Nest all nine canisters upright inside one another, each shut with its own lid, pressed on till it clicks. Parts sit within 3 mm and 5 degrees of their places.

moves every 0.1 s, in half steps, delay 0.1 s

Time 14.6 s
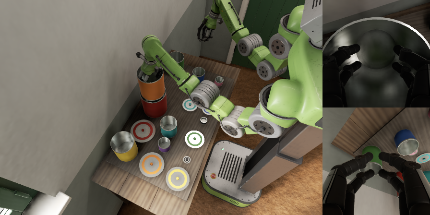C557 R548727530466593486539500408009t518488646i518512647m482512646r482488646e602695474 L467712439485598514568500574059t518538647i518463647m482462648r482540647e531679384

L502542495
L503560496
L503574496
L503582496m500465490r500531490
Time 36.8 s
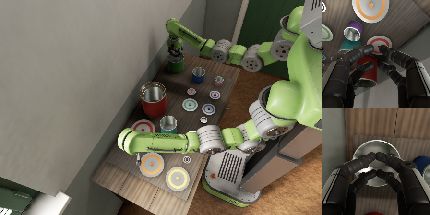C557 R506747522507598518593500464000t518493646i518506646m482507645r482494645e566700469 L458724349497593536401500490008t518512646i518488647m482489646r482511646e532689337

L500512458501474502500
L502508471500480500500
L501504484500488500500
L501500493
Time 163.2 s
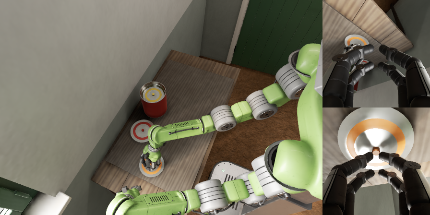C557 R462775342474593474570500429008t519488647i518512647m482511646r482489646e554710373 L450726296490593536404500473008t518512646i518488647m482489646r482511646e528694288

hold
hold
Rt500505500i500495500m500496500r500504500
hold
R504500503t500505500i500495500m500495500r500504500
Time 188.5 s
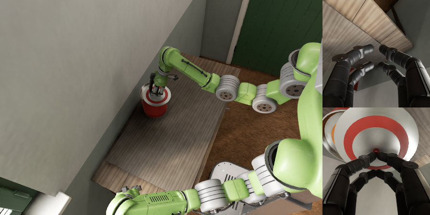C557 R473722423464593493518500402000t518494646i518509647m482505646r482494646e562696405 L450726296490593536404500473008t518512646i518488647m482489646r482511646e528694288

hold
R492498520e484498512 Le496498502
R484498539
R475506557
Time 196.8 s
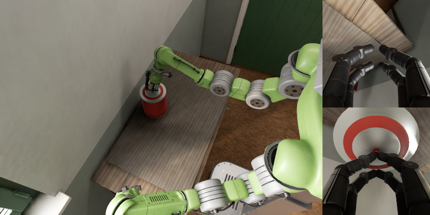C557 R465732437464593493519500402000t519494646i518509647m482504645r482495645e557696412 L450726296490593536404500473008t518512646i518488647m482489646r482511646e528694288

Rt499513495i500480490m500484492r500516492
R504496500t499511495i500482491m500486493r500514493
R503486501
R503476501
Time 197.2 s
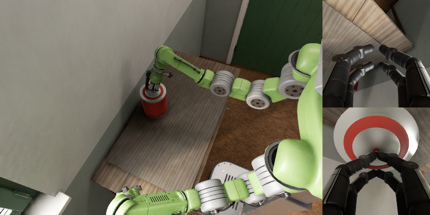C557 R466732437464593493518500402000t518494646i518510647m482505646r482494645e557696412 L450726296490593536404500473008t518512646i518488647m482489646r482511646e528694288

R504466498
R509464491
R516464474
R525472456e510510479 Le496498502
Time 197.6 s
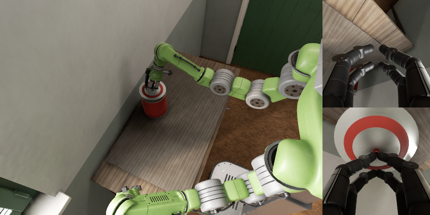C557 R466726436463593493518500402000t518494646i518510647m482505646r482494645e556693412 L450726296490593536404500473008t518512646i518488647m482489646r482511646e528694288

R535484436t500513494i500480490m500483491r500516492
R542496423t500515492i500476487m500480489r500520489
R542506422t500518490i500473485m500477486r500523487
R537510430t500520489i500470482m500474484r500526484
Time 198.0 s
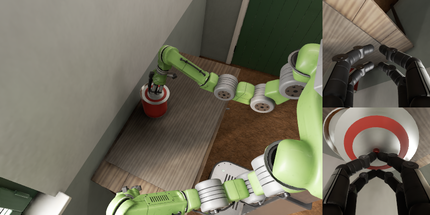C557 R472722424463593494518501402000t519494646i518510647m482505646r482494645e561697405 L450726296490593536404500473008t518512646i518488647m482489646r482511646e528694288

R529510450497500499500t500522487i500467479m500471481r500529481
R521506470t500524485i500464476m500468478r500532479
R511502486
Rt499519489i500471483m500475485r500524485
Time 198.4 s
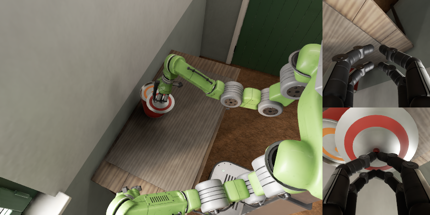C557 R478724413463593493518500402000t519494646i518509647m482505645r482495645e567701399 L450726296490593536404500473008t518512646i518488647m482489646r482511646e528694288

Rt499513494i500480490m500484492r500515492
Rt499511494i500482491m500486492r500514493
R505498497
R510496484
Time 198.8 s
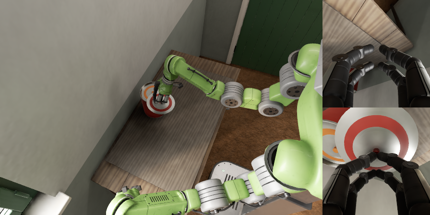C557 R478724412463593493518500402000t519494646i518509647m482505645r482494645e567701399 L450726296490593536404500473008t518512646i518488647m482489646r482511646e528694288

R517496467
R524502450
R529514441
R527536446
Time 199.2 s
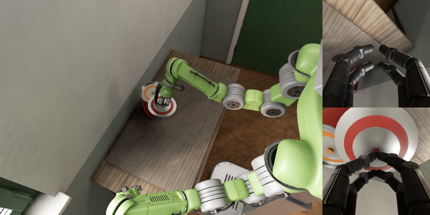C557 R480724408463593493518500402000t519494646i518509647m482505645r482494645e570703396 L450726296490593536404500473008t518512646i518488647m482489646r482511646e528694288

R521558456
R515582466
R509594473
R508602480
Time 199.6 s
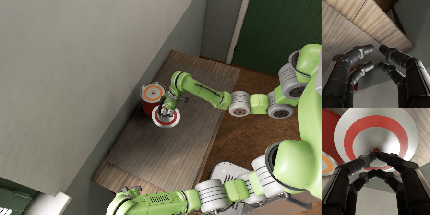C557 R484736396463593493518500402000t519494646i518509647m482505645r482494645e576711391 L450726296490593536404500473008t518512646i518488647m482489646r482511646e528694288

R505602484500500500500t500513494i500480490m500483492r500516492
R506600490t500515492i500477487m500480489r500519489
R506594495t500518491i500473485m500477487r500523487
R504582498t500520489i500470482m500473484r500526484
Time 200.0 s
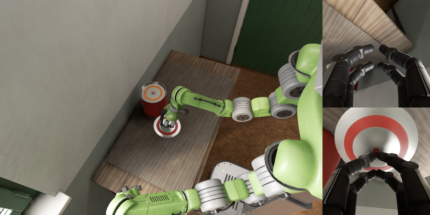C557 R485757392464593493518500402000t519494646i518509647m482505645r482494645e581720389 L450726296490593536404500473008t518512646i518488647m482489646r482511646e528694288

R503566501t500522487i500467479m500471481r500529482
R503546501t499524485i500464476m500468478r500531479
R503532501
R503520501t499519489i500471483m500475485r500524486
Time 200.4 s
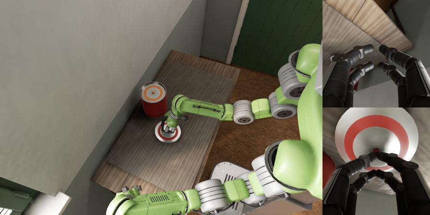C557 R485772392464593493518500402000t519494646i518509647m482505645r482495645e584725389 L450726296490593536404500473008t518512646i518488647m482489646r482511646e528694288

R503514501t500513494i500480490m500484492r500516492
Rt500511494i500482491m500486493r500514493
Rt500511495
Rt500513493i500478488m500482490r500518490
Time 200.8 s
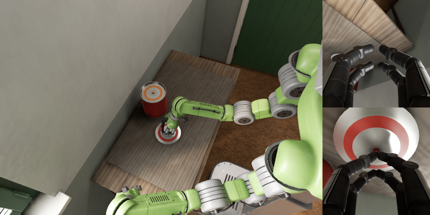C557 R485775392464593493518500402000t519494646i518510647m482505645r482494645e584726389 L450726296490593536404500473008t518512646i518488647m482489646r482511646e528694288

Rt500516492i500474486m500478488r500521488
Rt500517491i500473485m500477487r500522487
Rt500512494i500479489m500484491r500516491
R504498500t500502498i500492496m500497498r500504498
Rt500495500i500501499m500506501r500495501
R503496501t500494500i500502499m500507501r500494501
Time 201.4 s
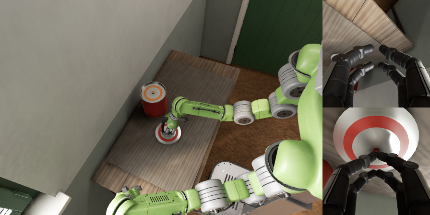C557 R485775392464593493518500402000t519493646i518509647m482506646r482494645e584726389 L450726296490593536404500473008t518512646i518488647m482489646r482511646e528694288

Rt500494501i500504500r500495501
R503492501i500503501
R503478501t500499500
R503458501
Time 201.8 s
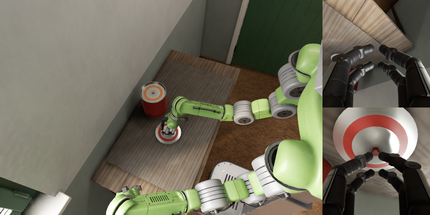C557 R485774392464593493518500402009t519487647i518512646m482512646r482489646e584726389 L450726296490593536404500473008t518512646i518488647m482489646r482511646e528694288

R498430510t500501500
R494410519i500499500
R487402533
R484404544
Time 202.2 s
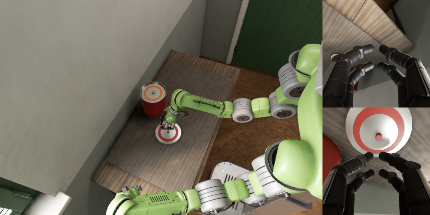C557 R484759395463593493518500402009t519488646i518512647m482512647r482489646e582722390 L450726296490593536404500473008t518512646i518488647m482489646r482511646e528694288

R481406552
R478408555
R476414561
R475418566
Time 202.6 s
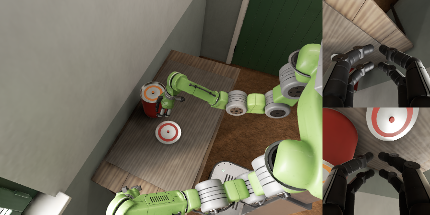C557 R479740405464593493518500402008t519488646i518512647m482512647r482489646e574712394 L450726296490593536404500473008t518512646i518488647m482489646r482511646e528694288

R471430572
R466444581
R463466587
R463484587
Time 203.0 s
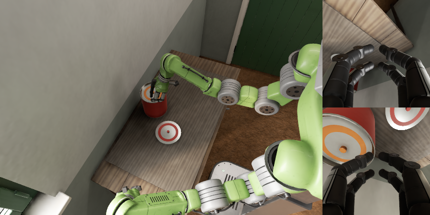C557 R472727421464593493518499402008t519488646i518512647m482512647r482489646e564700402 L450726296490593536404500473008t518512646i518488647m482489646r482511646e528694288

R469506578
R476522561
R486530536
R495528518
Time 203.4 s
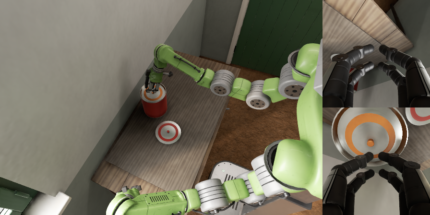C557 R466729436464593492518499402008t519488646i518512647m482512647r482489646e557693411 L450726296490593536404500473008t518512646i518488647m482489646r482511646e528694288

R503518505
hold
hold
hold
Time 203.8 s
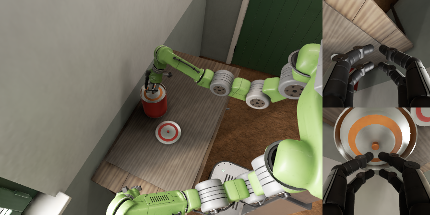C557 R465732437464593493518500402008t519488646i518512647m482512647r482489646e556695412 L450726296490593536404500473008t518512646i518488647m482489646r482511646e528694288

R503510501
R503520501
R503524501
R503518501
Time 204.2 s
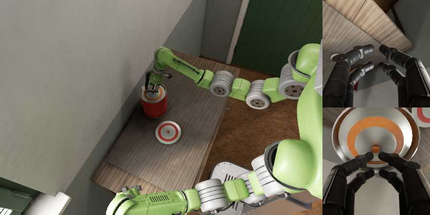C557 R465734437464593493518500402008t519488646i518512647m482512647r482489646e557696412 L450726296490593536404500473008t518512646i518488647m482489646r482511646e528694288

hold
hold
hold
Rt500505500i500495500m500495500r500504500
R503500501
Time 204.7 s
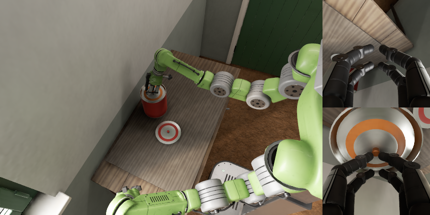C557 R465737437464593493518500402008t519488646i518512647m482512647r482489646e557697412 L450726296490593536404500473008t518512646i518488647m482489646r482511646e528694288

Rt499500500i500494500m500495500r500505500
Ri500500499m500495500r500505500
Rt500506497i500491496m500494497r500506497
Rt500509497i500490495m500492496r500507496
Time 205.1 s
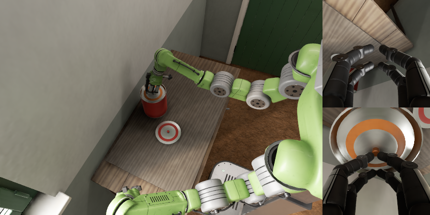C557 R465736437464593493518500402005t518489647i518510648m482507647r482493647e557697412 L450726296490593536404500473008t518512646i518488647m482489646r482511646e528694288

R503500501i500489496
Rm500493496r500507496
Rt500507497i500488495m500491496r500508496
Ri500486494m500490496r500510496
R504506500t500508496i500485493m500489495r500511495
R504512500t500509496i500484492m500488494r500512494
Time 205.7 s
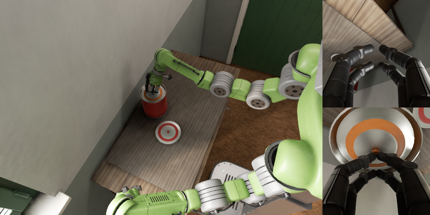C557 R465736437464593493518500402000t518493646i518509647m482505646r482494645e557697412 L450726296490593536404500473008t518512646i518488647m482489646r482511646e528694288

R504520500t500510495i500483491m500487493r500513493
R506528499t500511495i500481491m500486493r500514493
R506536499t501512494i500480490m500484492r500515492
R506542499t501513494i500479489m500483491r500517491
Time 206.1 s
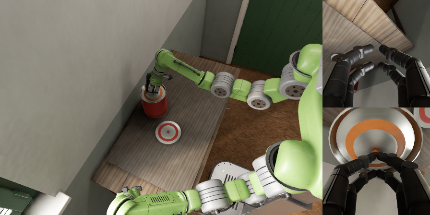C557 R465737437463593494518501402000t518493646i518508647m482505645r482494645e557698412 L450726296490593536404500473008t518512646i518488647m482489646r482511646e528694288

R506544499
Rt501515493i500477488m500481489r500519490
Rt501516493i500475487m500480489r500520489
Rt501516492i500474486m500479488r500521488
Rt501517491i500473485m500478487r500522487
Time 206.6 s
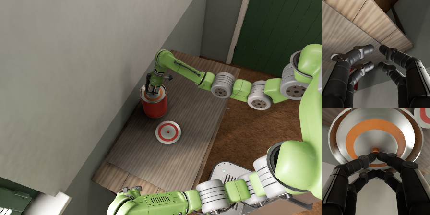C557 R465737437463593494518501402000t518493645i518509646m482505645r482495645e557698412 L450726296490593536404500473008t518512646i518488647m482489646r482511646e527694288

R504534500t501518491i500472484m500477486r500523486
R504520500t501519490i500471483m500476485r500524485
R503508501t501520490i500470482m500475484r500525485
R503500501t501520489i500469481m500474483r500526484
R504496498t501521489i500468480m500473483r500527483
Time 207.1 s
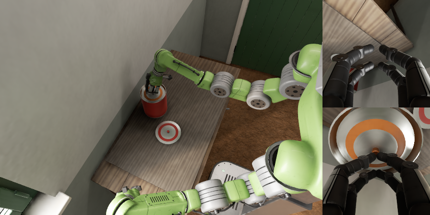C557 R465737437464593493518500402000t518493646i518509647m482505645r482495645e557697412 L450726296490593536404500473008t518512646i518488647m482489646r482511646e528694288

R504494498t501522488i500466479m500472482r500528482
Rt501523487i500465478m500471481r500529481
Ri500465476m500470480r500530480
Rt501524485i500464475m500469479
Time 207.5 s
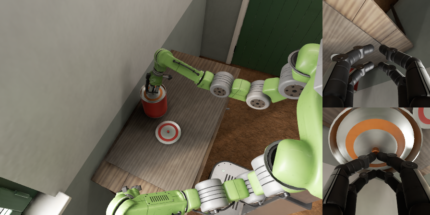C557 R465737437464593493518500402000t518493646i518508647m482505645r482495645e557697411 L450726296490593536404500473008t518512646i518488647m482489646r482511646e528694288

R503498501t501522487i500467478m500472482r500528482
Rt500512494i500480489m500485492r500515492
R504500500t500500499i500497497m500501500r500499500
R504498500t500495501i500504500m500507502r500493502
Ri500504500
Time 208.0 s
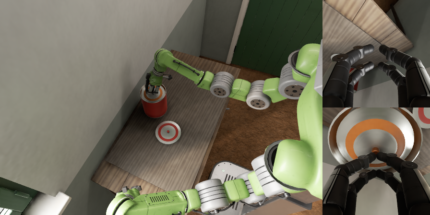C557 R465737437464593493518500402000t518493646i518508647m482505645r482494645e557697411 L450726296490593536404500473008t518512646i518488647m482489646r482511646e528694288

R503496501t501495501i500505500
R503488501t500498500i500502500
R503472501
R507458492t500501500
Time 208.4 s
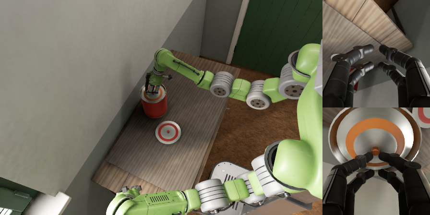C557 R465736437464593493518500402009t519487647i518512646m482511647r482488646e557697411 L450726296490593536404500473008t518512646i518488647m482489646r482511646e528694288

R514450478
R525460456
R534476434
R542500417
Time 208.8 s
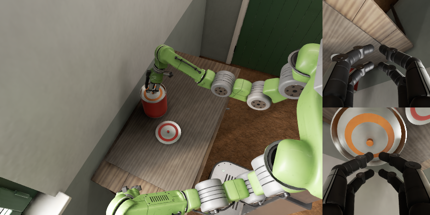C557 R467727432463593493518500402008t518488647i518512646m482511647r482488647e558695409 L450726296490593536404500473008t518512646i518488647m482489646r482511646e528694288

R543518407
R543542410
R538562419
R534580430
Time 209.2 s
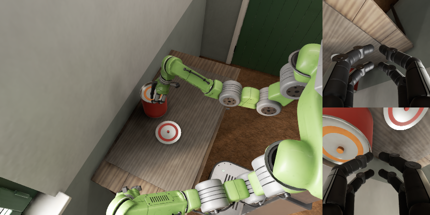C557 R475730414463593494518500402008t518488647i518512646m482511647r482488647e567702399 L450726296490593536404500473008t518512646i518488647m482489646r482511646e528694288

R531588436
R529592441
R527596446
R524592453
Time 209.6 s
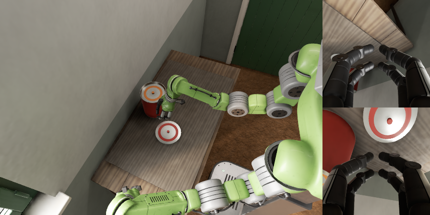C557 R481748400464593493518500402008t518488647i518512646m482511647r482488647e576714392 L450726296490593536404500473008t518512646i518488647m482489646r482511646e528694288

R520586463
R514568478
R508550489
R504528496
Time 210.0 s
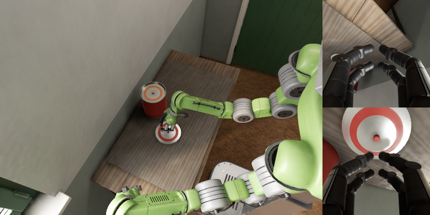C557 R484765392464593493518500402008t518488647i518512646m482511647r482488647e583722389 L450726296490593536404500473008t518512646i518488647m482489646r482511646e528694288

R503512501
hold
R503498501
hold
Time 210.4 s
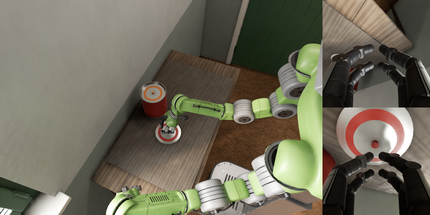C557 R485769392464593493518500402008t518488647i518512646m482511647r482488647e583723389 L450726296490593536404500473008t518512646i518488647m482489646r482511646e528694288

hold
R504510503
R504522503
R504526503
R503520501
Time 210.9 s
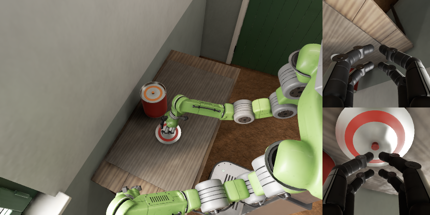C557 R485771392464593493518500402008t518488647i518512646m482511647r482488647e584724389 L450726296490593536404500473008t518512646i518488647m482489646r482511646e528694288

R503514501
R503508501
hold
hold
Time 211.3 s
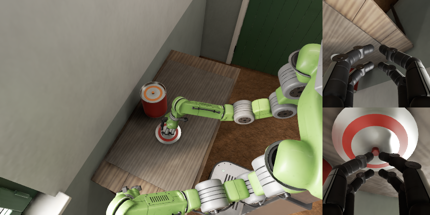C557 R485775392464593493518500402008t518488647i518512646m482511647r482488647e584725389 L450726296490593536404500473008t518512646i518488647m482489646r482511646e528694288

hold
Rt500505500i500496500m500495500r500505500
hold
Rt500505500i500496500m500494500r500505500
Rt500500499i500495500m500495500r500505500
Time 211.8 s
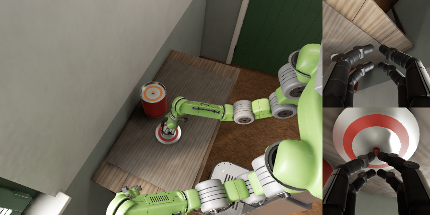C557 R485775392464593493518500402003t518492647i518510647m482508647r482492647e584725389 L450726296490593536404500473008t518512646i518488647m482489646r482511646e528694288

Rt500499500i500495500
Rt500502499i500498499m500497499r500502499
Rt500510496i500489494m500487493r500512493
Rt500516493i500482490m500479488r500520489
Rt500514494i500482491m500481490r500518491
Rt500513494i500482491m500483491
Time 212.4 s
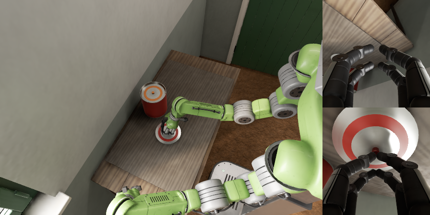C557 R485775392464593493518500402000t518493646i518509647m482505646r482494646e584725389 L450726296490593536404500473008t518512646i518488647m482489646r482511646e528694288

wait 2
R503492501
R503480501
R503454501
R503428501
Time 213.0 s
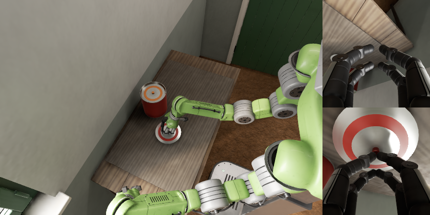C557 R485772392464593493518500402000t518493647i518509647m482505646r482494646e584725389 L450726296490593536404500473008t518512646i518488647m482489646r482511646e528694288

R501408502t500514493i500480490m500481490r500518490
R501398506t500516492i500477487m500478487r500522488
R498396510t500519490i500474485m500474485r500525486
R495394513t500521488i500470482m500471482r500528483
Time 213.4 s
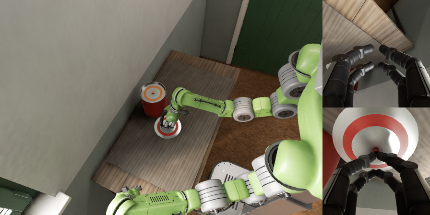C557 R485754393463593493518500402000t519493647i518509647m482505646r482494646e582719389 L450726296490593536404500473008t518512646i518488647m482489646r482511646e528694288

R494396519t500523486i500467479m500469479r500531480
R491398527t500525484i500464476m500466476r500534477
R485406538
R480414554
